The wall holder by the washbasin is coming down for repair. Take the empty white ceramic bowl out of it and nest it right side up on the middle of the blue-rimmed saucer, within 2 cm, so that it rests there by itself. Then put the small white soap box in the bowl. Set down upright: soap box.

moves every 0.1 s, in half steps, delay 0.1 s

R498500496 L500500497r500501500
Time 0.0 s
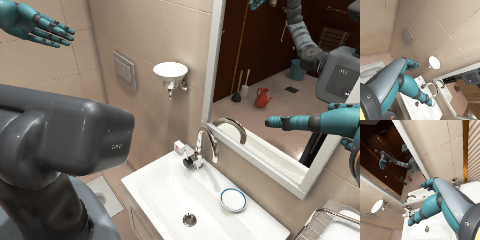C537 R547548315467546583594507534096t515488623i521606624m504606625r487607622l472604602e552582234 L431544394588547508524469408096t515512623i521394624m504394625r487393622l472396602e374575345

L507504503505502504500t500494501i500506501m500506500r500506500l500504502
L517512514510506510500t500489501i500511501m500512500r500512500l500509504
L530520524515510517500t500488501i500512501m500512500r500512500
L537526530519510521500t500488500i500512500m500512500r500512500
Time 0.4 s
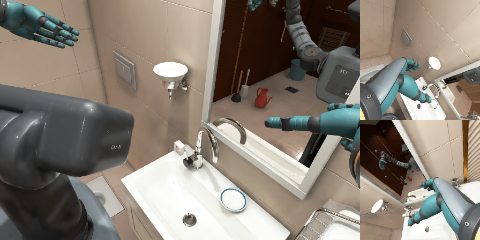C537 R547548315467546583594507534096t515488623i521606624m504606625r487607622l472604602e552582234 L433546396586551508523475406085t515504624i521404626m504403625r487402622l472402605e374575346

L542530534522512523500t500488500i500511500m500512500r500512500l501505503
L544532535521514525500t500488500i500511500m500512500r500512500l501510503
L544530535521512525500t500488500i500511500m500512500r500512500l501515503
L544530535522512523500t500489500i500511500m500512500r500511500l500515501
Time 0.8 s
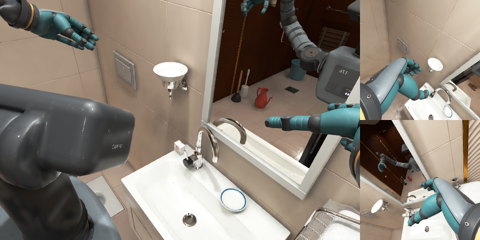C537 R547548315467546583594507534096t515488623i521606624m504606625r487607622l472604602e552582234 L443554405576565509516494402056t515489624i521418626m504418625r488418622l473412609e376575352

L543530532522514523500t500497500i500502500m500501500r500505500l500508500
L543530532522512523500t501484498i500508499m500504499r500504500l500505500
L543530532522512523500t500499500i500503500m500503500l500502500
L543530532524512524500t500497500i500504500m500502500
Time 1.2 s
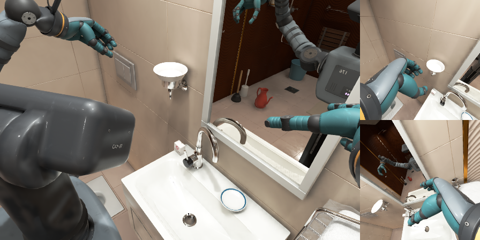C537 R547548315467546583594507534096t515488623i521606624m504606625r487607622l472604602e552582233 L452561413564576514506513401035t516476624i521427625m504425625r488426622l473424609e379575358

L542530531524514524500t501486496i500509498m500506499
L540528530522514523500t500502500i500499500m500501500
L537528530522512523500
L537528530522512523500t499510502
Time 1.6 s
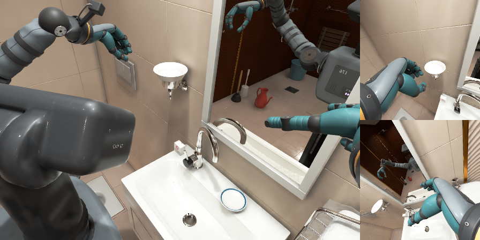C537 R547548315467546583594507534096t515488623i521606624m504606625r487607622l472604602e552582233 L461568421550584522491530405027t516472623i521431625m504429625r488427622l473425609e383573363

L537528527522512523500
L536528526521512525500
L536528526521514525500
L534526525522514523500
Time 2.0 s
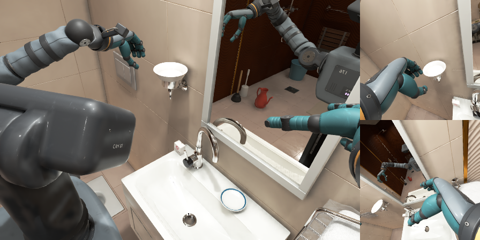C537 R547548315467546583594507534096t515488623i521606624m504606625r487607622l472604602e552582233 L469575429536588531475541412036t515479624i521427625m504428625r488427622l473425609e388570366

L533526526524512522500
L531528525522512523500
L531530525521512522500
L528528525518512519500
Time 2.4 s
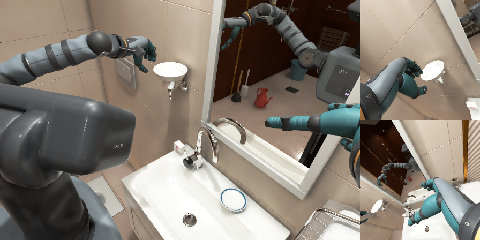C537 R547548315467546583594507534096t515488623i521606624m504606625r487607622l472604602e552582233 L477582435523587543458549423036t515479624i521427625m504428625r488427622l473425609e393567370

L526528526514508514500
L524528524512506510500
L516520518508504506500
L505508507
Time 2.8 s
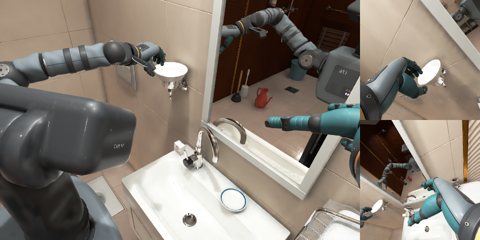C537 R547548315467546583594507534096t515488623i521606624m504606625r487607622l472604602e552582233 L483588442516584551448551432036t515479624i521427625m504428625r488427622l473425609e400566374

hold
hold
hold
hold
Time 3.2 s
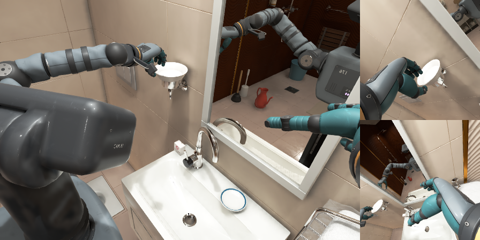C537 R546548315467546583594507534096t515488623i521606624m504606625r487607622l472604602e552582233 L483589442517584551448552432036t515479624i521427625m504428625r488427622l473425609e400566374

hold
L498498496
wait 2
L498498496
hold
L498502499t500496500i500504500m500503500r500503500l500503500
L502514504t500494500i500505500m500505500r500505500l500504500e507498503
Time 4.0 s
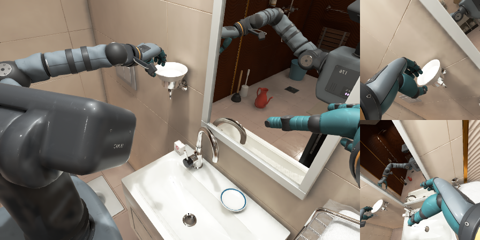C537 R547548315467546583594507534096t515488623i521606624m504606625r487607622l472604602e552582233 L483588442517584551448552432036t515479624i521427625m504428625r488427622l473425609e399566374

L504526508i500505500r500505500l500504500
L505532509t500495500i500505500m500505500r500505500l500505500
L507534511t500496500i500505500m500505500r500505500l500505500
L505528509t500496500i500506500m500505500r500505500l500505500
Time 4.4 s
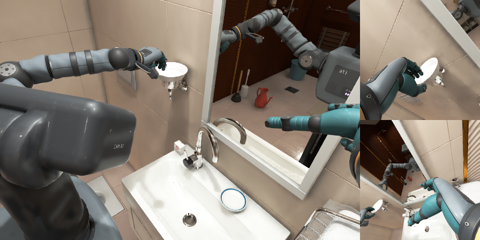C537 R547548315467546583594507534096t515488623i521606624m504606625r487607622l472604602e552582233 L484593444517584551448552432024t515473624i521433626m504433625r488433622l472430609e401567375

L503522505t500496500i500506500m500505500r500505500l500505500
L503514502t500496500i500506500m500505500r500505500l500505500
L502508501t500496500i500506500m500505500r500505500l500506500
Lt500496500i500506500m500505500r500500499l500506500
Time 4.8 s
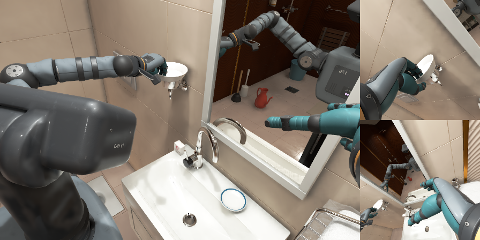C537 R547548315467546583594507534096t515488623i521606624m504606625r487607622l472604602e552582233 L485599446517584551448552432011t515467624i521442626m504441625r488439622l472437609e402569378

Lt500496500i500506500m500505500r500499500l500506500
L498500496t500495500i500502499m500505500l500506500
Lt500495500i500501499m500500499l500505500
Lt500495500m500499499
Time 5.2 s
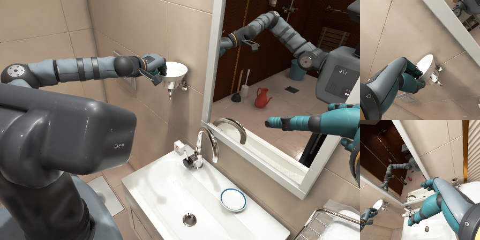C537 R547548315467546583594507534096t515488623i521606624m504606625r487607622l472604602e552582233 L485599447517584551448552432003t515463625i521445626m504445626r487439622l472445610e402569378

Lt500492497i499509498m500505498r500502499l501505500
Lt502479490i499517494m500510496r500504499
Lt504467481i498524489m501514494r501506498
Lt505465480i498524488
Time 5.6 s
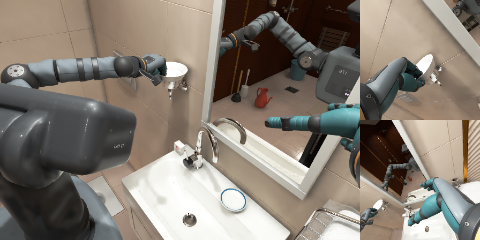C537 R547548315467546583594507534096t515488623i521606624m504606625r487607622l472604602e552582233 L485599447517584551448552432000t516460624i521445626m504444626r487440622l472450610e402569378

Lm501513494
Lt504466481
Li498524488
L495500496501500498500
L494500495511500499500
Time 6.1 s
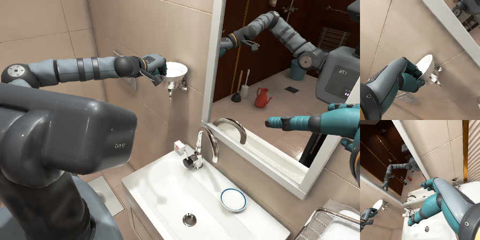C537 R547548315467546583594507534096t515488623i521606624m504606625r487607622l472604602e552582233 L485599447517584551448552432000t516459624i521446626m503445626r488441621l473451610e402569378

L492500491522500498500
L493498489528498494500
L493492489528498494500
L493484489528500494500
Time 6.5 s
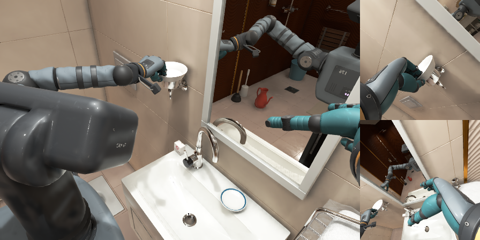C537 R547548315467546582594507534096t515488623i521606624m504606625r487607622l472604602e552582233 L485600446519576562450562440000t516459624i522446626m503445626r488441621l473451610e399576379

L493472489527500496500
L492460491
L493456492
L492450491
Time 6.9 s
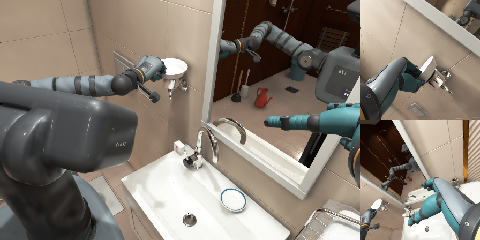C537 R546548315467546582594507534096t515488623i521606624m504606625r487607622l472604602e552582233 L485596446521566573451571450000t516459624i522446626m503445626r488441622l473451610e397582380

L492456491e503472490
L490464487e497478488
R502500501 L488472483503500500500e493488489
L490484487e495494493
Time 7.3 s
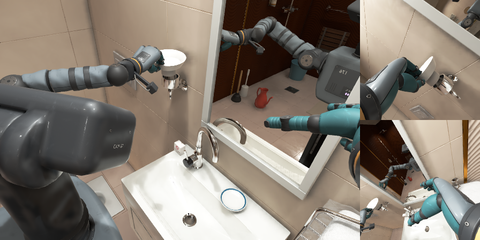C537 R546548315467546583594507534096t515488623i521606624m504606625r487607622l472604602e552582233 L483587444520565573451572450000t516460624i522446626m503446626r488441621l473451610e396577378

hold
L498498496501500498500
Lt503466481m502513492r500504499
hold
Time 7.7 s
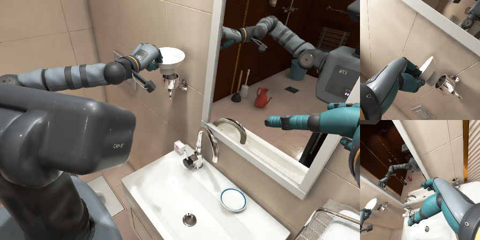C537 R547548315467546583594507534096t515488623i521606624m504606625r487607622l472604602e552582234 L482585443520564574451572451000t516460624i522446626m503446626r488441621l473451610e395576377

L499498492
L497496469500508500500
L500496446500516500500
L509500431500526500500
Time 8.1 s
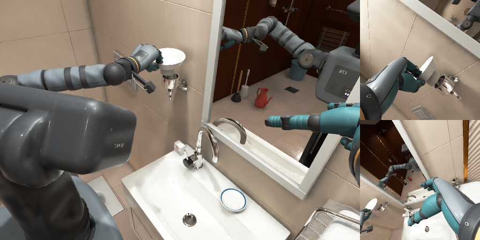C537 R547548315467546582594507534096t515488623i521606624m504606625r487607622l472604602e552582234 L483585441522564573450572452000t516460624i522446626m507446626r488441622l473451610e393577376

L520508427500532500500
L530514427500534500500e486506489
L536522429499536502500e492504494
L539528432499536502500e496512502
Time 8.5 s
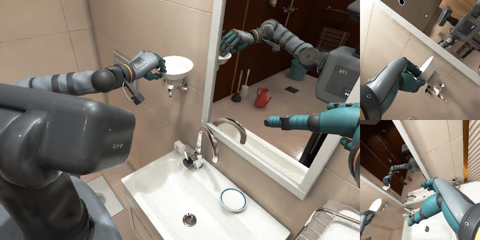C537 R546548315467546583594507534096t515488623i521606624m504606625r487607622l472604602e552582234 L488587425538564566440572464000t516460624i522446626m507446626r488441622l473451610e388581373

L543532430497536500500
R498500496 L545538428497536500500
L547546428500534500500
L549550429500532500500
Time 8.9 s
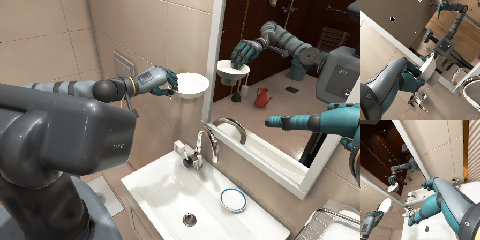C537 R547548315467546582594507534096t515488623i521606624m504606625r487607622l472604602e552582234 L498595410554566552432571481000t516460624i522446626m507446626r488441622l473451610e388584375

L547554432499530502500
L542552441499524502500e544620541
L537550448498518499500e549626529
L539554444498518499500
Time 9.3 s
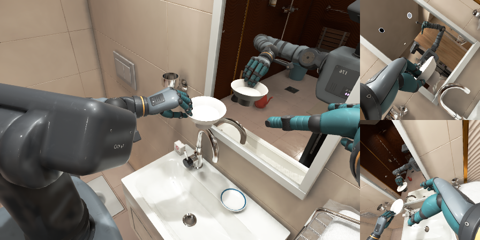C537 R547548315467546583594507534096t515488623i521606624m504606625r487607622l472604602e552582233 L509607395563567539428569495000t516460624i522446626m507446626r488441622l473451610e396603384

L542564444500518500500t503467482m498512494r500505498
L545570444500516500500
L542576447499512502500
L542580451497508500500
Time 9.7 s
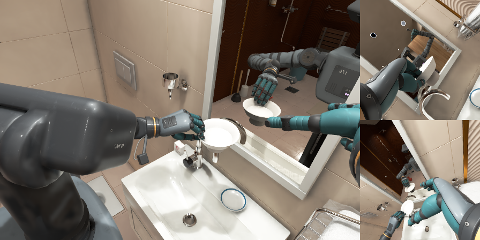C537 R547548315467546583594507534096t515488623i521606624m504606625r487607622l472604602e552582233 L519621383567568531428569504000t516460624i522446626m504446626r488442621l473451610e407624386

L539582457498506499500
L537586463500502500500
L535590469499496502500
L534592476499492502500
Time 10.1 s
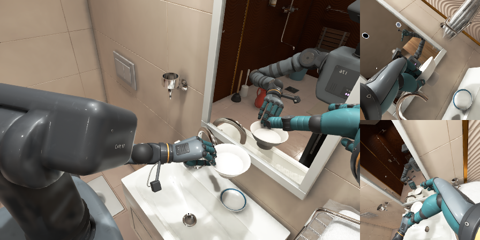C537 R547548315467546583594507534096t515488623i521606624m504606625r487607622l472604602e552582233 L530642373567569527427568506000t516460624i522446626m503446626r487442621l473451610e418647375

L532592485499490502500
L528588497500488500500
L523580506500488500500
L518568512500488500500
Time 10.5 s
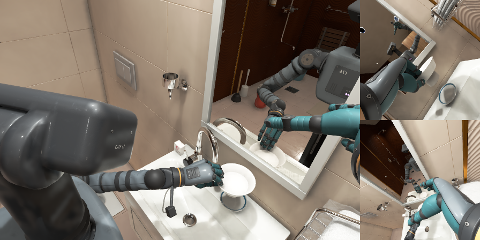C537 R547548315467546583594507534096t515488623i521606624m504606625r487607622l472604602e552582233 L537660371564570531426567500000t516460624i522446626m503446626r487442621l473451610e423657364

L517554514500490500500
L510534510
L502512504
L497500500
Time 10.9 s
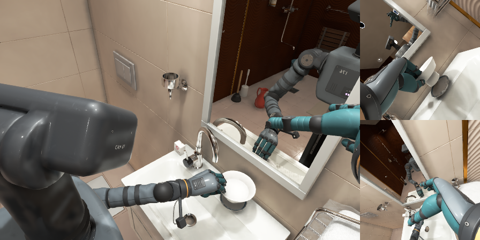C537 R547548315467546583594507534096t515488623i521606624m504606625r487607622l472604602e552582233 L541673374561571536426567495000t516460624i522446626m503446626r487442621l473451610e426663355

hold
hold
Lt502467482i497525488m502513493
L497498500
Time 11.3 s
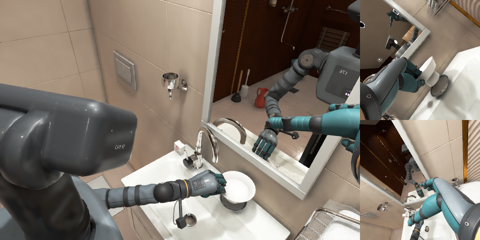C537 R547548315467546583594507534096t515488623i521606624m504606625r487607622l472604602e552582233 L541673374561571536426567495000t516460624i522446626m503446626r487442621l473451610e426663355

L496498502
hold
hold
L497502500
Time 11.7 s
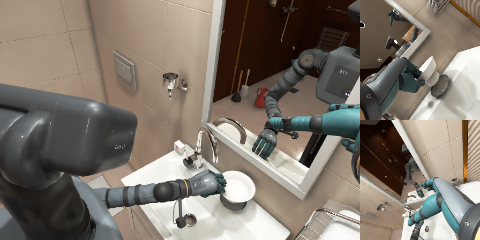C537 R547548315467546583594507534096t515488623i521606624m504606625r487607622l472604602e552582233 L541673374561571536426567495000t516460624i521446626m505446626r487442621l473451610e426663356

L497518500500500500500
L498536503500500503500
L502538507
L508528509
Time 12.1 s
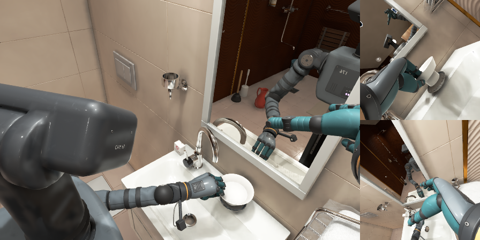C537 R547548315467546583594507534096t515488623i521606624m504606625r487607622l472604602e552582233 L541679375560572536425565495000t516460624i521446626m505447626r487442621l473451610e426663354

L506520505
L500512503
L497506500
hold
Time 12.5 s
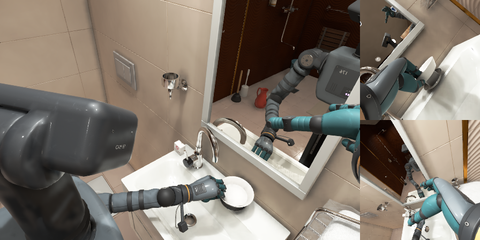C537 R547548315467546583594507534096t515488623i521606624m504606625r487607622l472604602e552582233 L542683376560572536425566495000t516460624i521446626m505447626r487442621l473451610e428664352

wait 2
L498498499500500500500t500482493i499513495m500506497r500502499
L497500500t501500500i500501500m500501500r500501500
L497498500t500501500i500499500m500499500r500499500l500499500
Lt500501500i500499500m500498500r500498500l500498500
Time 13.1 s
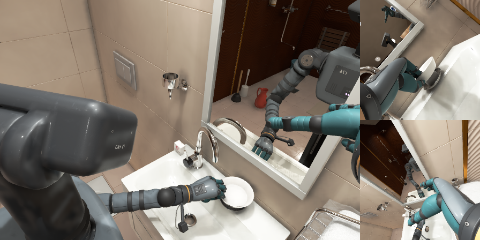C537 R547548315467546583594507534096t515488623i521606624m504606625r487607622l472604602e552582233 L542684376560572536424565495001t516462624i522445627m505446626r487442621l473451610e428664352

L496494499t500501499i500498499m500498499r500497500l500497500
L493492499t500501499i500497499m500497499r500497500l500496500
L488484498t499507500i499490500m500492500r500492500l500489500
L484472497t499514500i500487500m500487500r500490500l500482500
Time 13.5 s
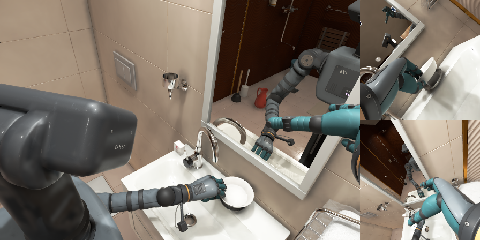C537 R547548315467546583594507534096t515488623i521606624m504606625r487607622l472604602e552582233 L542683376560572536425565495005t516464624i521444626m505444625r487439621l473448609e428664352

L473460502499498502500t499517501i500484500m500486500r500484500l500483500
L461454507497496500500t500516500i500485499m500485500l500485500e468480531
L445450520496492502500t500509500r500489500l500487500
L434450537495488503500i500496500m499494500r500496500
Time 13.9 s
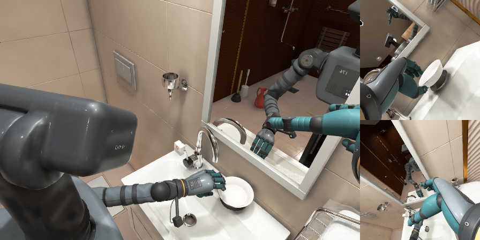C537 R547548315467546583594507534096t515488623i521606624m504606625r487607622l472604602e552582233 L536675376559572536424565493039t515481624i521426626m505427625r487423621l473428610e422661357

L433454554492488504500i500499500r501500500
L438460565491486505500r500502500
L442466576491484505500
L447474583489484507500
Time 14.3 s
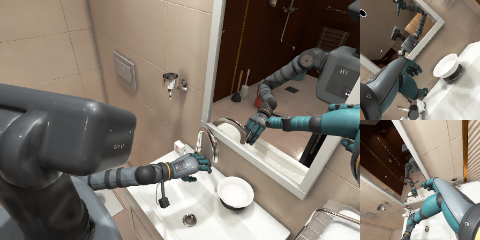C537 R547548315467545583594507534096t515488623i521606624m504606625r487607622l472604602e552582233 L522665387553576537424562483049t515485624i521421625m504421625r488420621l473419610e411653366

L453484591491484508500
L461492597491484508500
L468502595488484508500
L475510592489484507500
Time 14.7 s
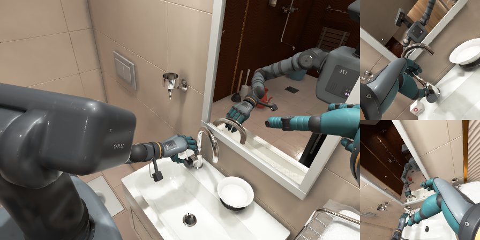C537 R547548315467546583594507534096t515488623i521606624m504606625r487607622l472604602e552582233 L511661410543583536423555467049t515485624i521421625m504421625r487421622l473419610e404638376

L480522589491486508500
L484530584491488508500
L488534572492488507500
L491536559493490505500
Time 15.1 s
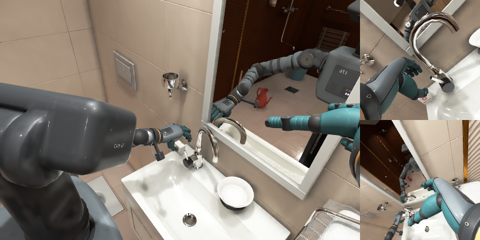C537 R547548315467546583594507534096t515488623i521606624m504606625r487607622l472604602e552582233 L507666427536587533424548456049t515485624i521421625m504421625r487421622l473419610e407634380

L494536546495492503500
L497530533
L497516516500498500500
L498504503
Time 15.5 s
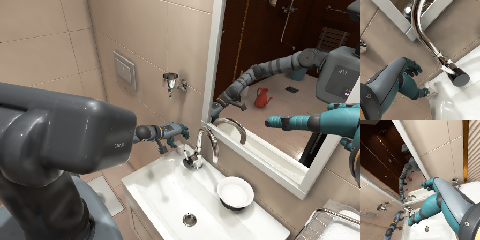C537 R547548315467546583594507534096t515488623i521606624m504606625r487607622l472604602e552582233 L505674439531590531425543450049t515485624i521421625m504421625r487421622l473419610e412635382

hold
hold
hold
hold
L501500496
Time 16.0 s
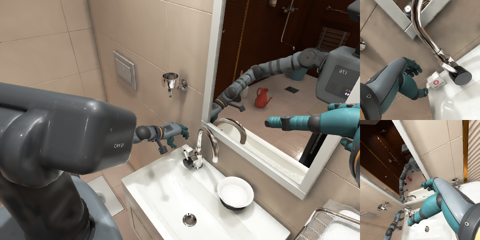C537 R547548315467546583594507534096t515488623i521606624m504606625r487607622l472604602e552582233 L505675439531590531426544449049t515485624i521421625m504421625r487421622l473419610e412635382

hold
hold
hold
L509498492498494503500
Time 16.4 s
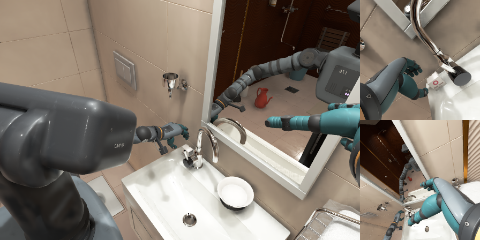C537 R547548315467546583594507534096t515488623i521606624m504606625r487607622l472604602e552582233 L506675439531590531426544449049t515485624i521421625m504421625r487421622l473419610e413636382

L519502489495486503500
L531518497492484504500
L537538504492486504500
L530546504493490505500
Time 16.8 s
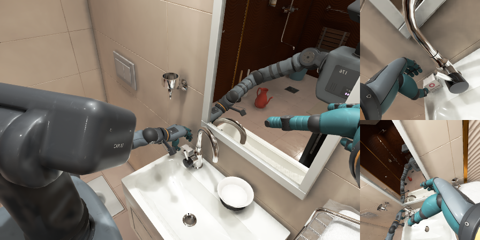C537 R547548315467546583594507534096t515488623i521606624m504606625r487607622l472604602e552582233 L512680439525592529430538439049t515485624i521421625m504421625r487421622l473419610e422642380

L517546501496494505500
L507534501499496502500
L501524498
L498512499
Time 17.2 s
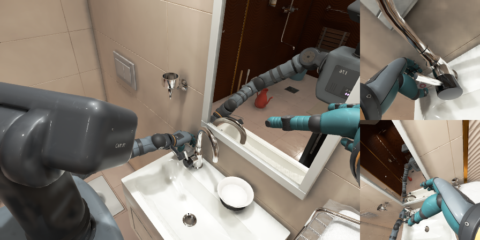C537 R547548315467546583594507534096t515488623i521606624m504606625r487607622l472604602e552582233 L515687439522593528431535436049t515485624i521421625m504421625r487421622l473419610e427645379

L498504499
hold
hold
L498500499t500497500i500503500m500503500r500503500l500501500
Lt500495500i500505500m500505500r500505500l500503500
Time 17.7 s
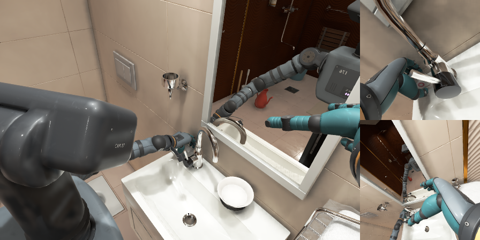C537 R547548315467546583594507534096t515488623i521606624m504606625r487607622l472604602e552582233 L514689439522593528432535436049t515485624i521421625m504421625r487421622l473419610e428646378

Lt500495500i500505500m500505500r500505500
Lt500496500i500505500m500505500r500505500l500503500
Lt500496500i500505500m500505500r500505500l500503500
Lt500496500i500505500m500505500r500505500
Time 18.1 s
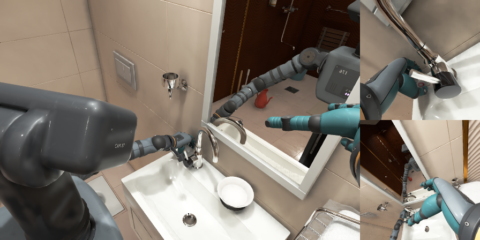C537 R547548315467546583594507534096t515488623i521606624m504606625r487607622l472604602e552582233 L514689439522593528432535436037t515480624i521428625m504428625r487427622l473422610e428646378

Lt500496500i500505500m500505500r500505500l500503500
Lt500496500i500505500m500505500r500505500l500503500
Lt500501500i500505500m500505500r500501500l500503500
Lt500496499i500501499m500501499r500501500l500507500
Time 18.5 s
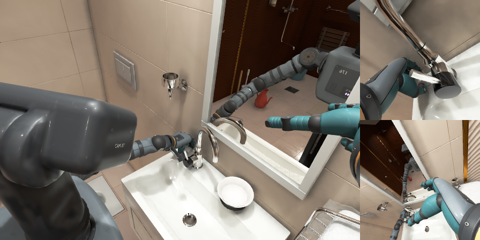C537 R547548315467546583594507534096t515488623i521606624m504606625r487607622l472604602e552582233 L514689439522593528432535436029t515478625i521433626m504433626r487432622l473426610e428646378

Lt500490498i500502499m500501499r500502500l500509500
Lt501484497i500504499m500501499r500502499
Lt501485497i500506499m501503499r500502499
Li499508498m501505499r500503499l500502499
